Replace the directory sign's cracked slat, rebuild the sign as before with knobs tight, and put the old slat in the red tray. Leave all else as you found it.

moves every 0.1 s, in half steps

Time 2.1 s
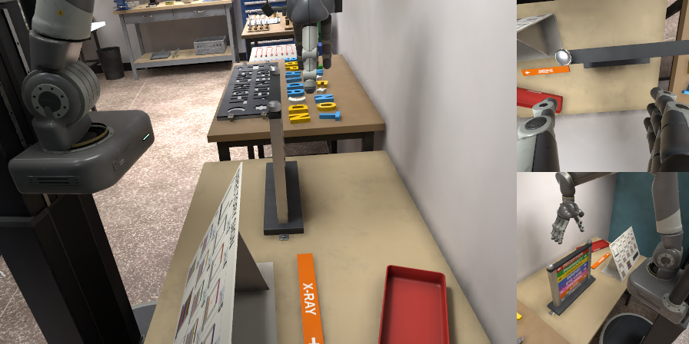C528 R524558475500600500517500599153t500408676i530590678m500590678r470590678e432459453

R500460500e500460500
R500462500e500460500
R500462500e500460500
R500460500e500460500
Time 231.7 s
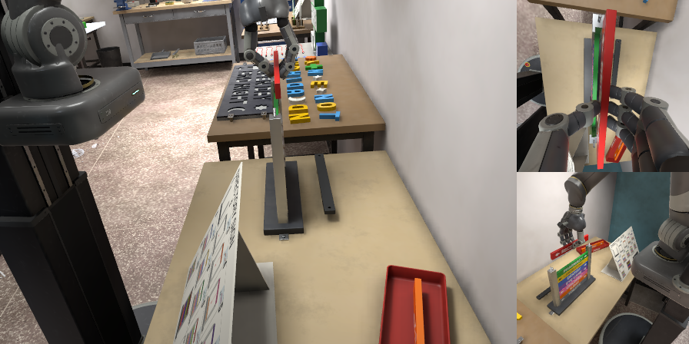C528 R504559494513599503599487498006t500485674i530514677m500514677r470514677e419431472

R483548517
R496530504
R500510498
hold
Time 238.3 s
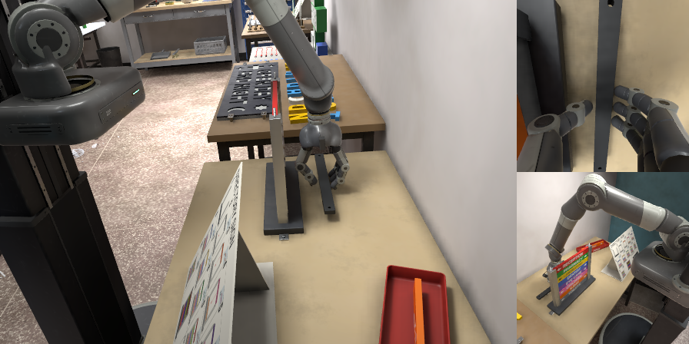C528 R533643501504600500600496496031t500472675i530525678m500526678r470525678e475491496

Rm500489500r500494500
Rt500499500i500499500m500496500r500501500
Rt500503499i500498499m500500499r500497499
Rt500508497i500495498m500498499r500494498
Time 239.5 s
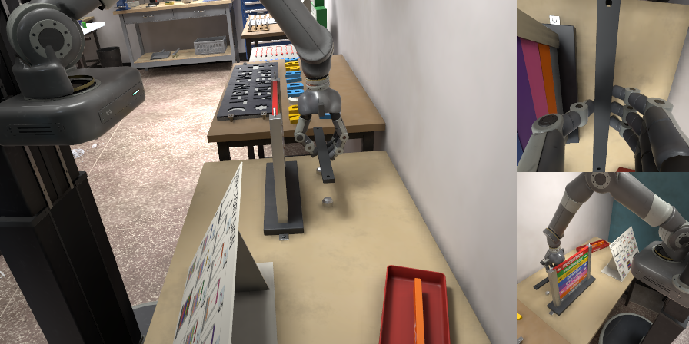C528 R533619501505600501600495496023t500475675i530522678m500522678r470522678e466474495

R500382500
R500380500
R500380500
R500382500
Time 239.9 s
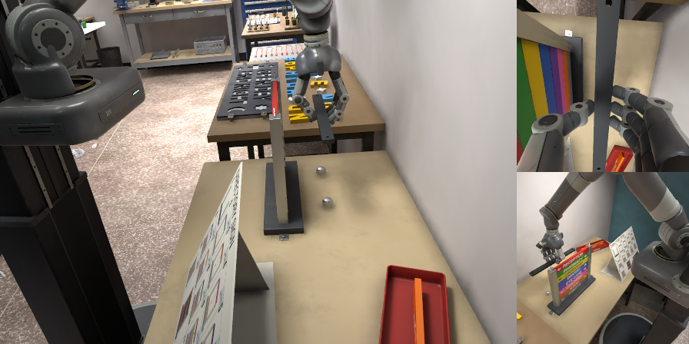C528 R532590501505600501600495496023t500475675i530522678m500522678r470522678e455459492

R500382500
R498382498e453456485
R478388496
R451402491
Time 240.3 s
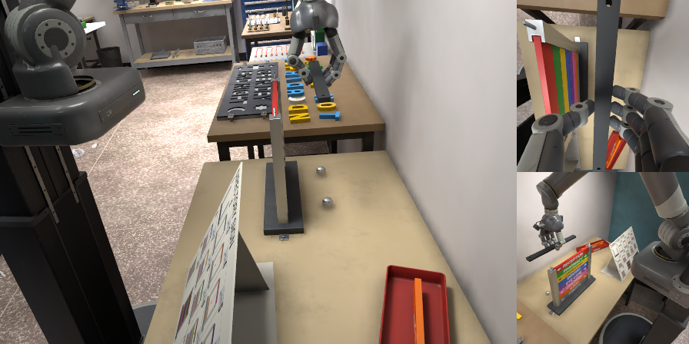C528 R529565500505600501600495496023t500475675i530522678m500522678r470522678e443447487

R421434485
R399468483
R395496483
R405512485
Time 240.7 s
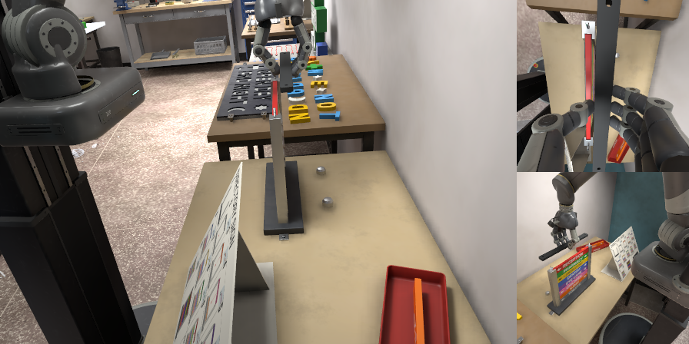C528 R508560497505600501600495496023t500475675i530522678m500522678r470522678e426435478

R441530490
R476542496
R496532500
hold
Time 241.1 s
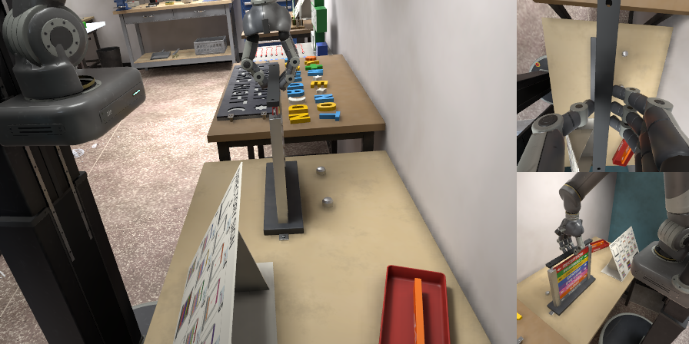C528 R503566496505600500600495496023t500475675i530522678m500522678r470522678e425434477

hold
hold
R500504500500498502500
R500508500
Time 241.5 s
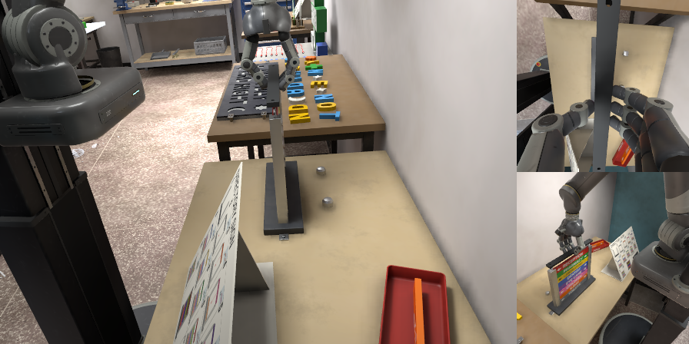C528 R502567496504600500600496497023t500475675i530522678m500522678r470522678e425435478

R500512500
R500516498
R500518498
R500516498
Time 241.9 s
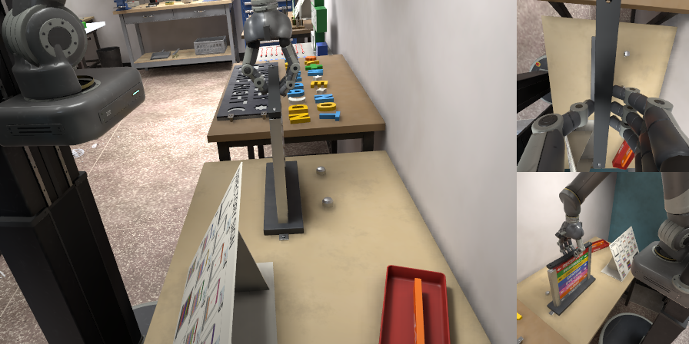C528 R502570496504600501600496497023t500475675i530521678m500522678r470522678e427436479

R500508500
hold
R500504500500500500500
hold
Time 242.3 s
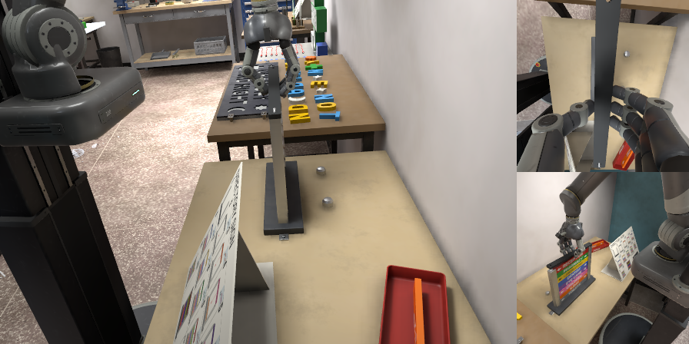C528 R502570496504600501600496497023t500475675i530521678m500522677r470522678e427436479

hold
R502502500
hold
R502502500
R500500502
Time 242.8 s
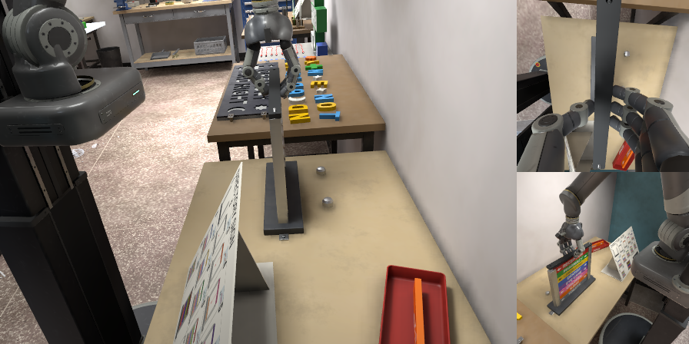C528 R503571495504600501600496497023t500475675i530522678m500522677r470522678e428436479

R498498502
R498498502
R498498502
R496500500
hold
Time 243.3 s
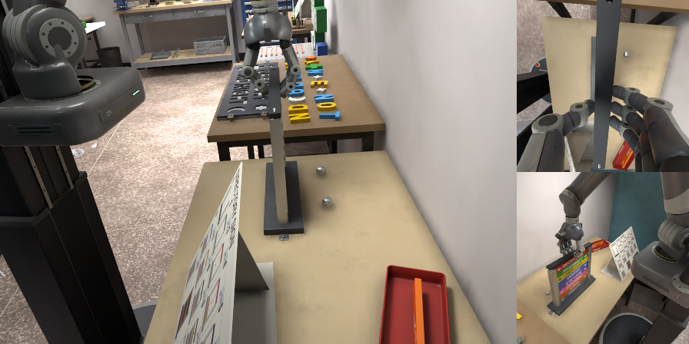C528 R503571496504600501600496497023t500476675i530522678m500522678r470522678e428436479

R496500498
hold
R498500496
hold
R500500496
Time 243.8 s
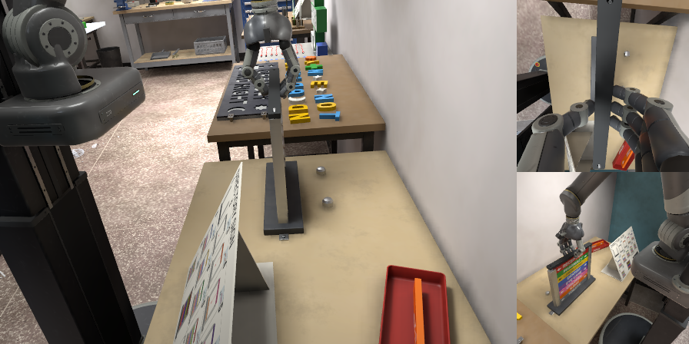C528 R503571495504600501600496497023t500476675i530522678m500522678r470522678e428436479

hold
R502500498
R502500500
hold
R500500502
